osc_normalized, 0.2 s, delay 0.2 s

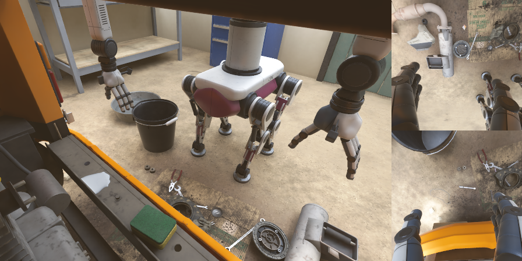R 545 -315 468, -3 0 -100, 0 100 0, 126, tips 0 -75 145, 23 74 147, 0 74 147, -23 74 147. L 433 485 546, -2 0 -100, 0 -100 0, 126, tips 0 76 145, 23 -74 147, 0 -74 147, -23 -74 147. Camera 983 509 927, -63 -52 -58, -65 76 2

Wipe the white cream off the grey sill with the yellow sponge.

[0.016, -0.004, 0.008, -0.001, -0.005, -0.001, -1.00, 0.000, 0.000, 0.000, 0.000, 0.000, 0.000, 0.000, 0.000, 0.000, 0.000, 0.000, 0.000, 0.015, 0.000, 0.003, 0.000, 0.000, 0.000, -1.00, 0.000, 0.000, 0.000, 0.000, 0.000, 0.000, 0.000, 0.000, 0.000, 0.000, 0.000, 0.000]
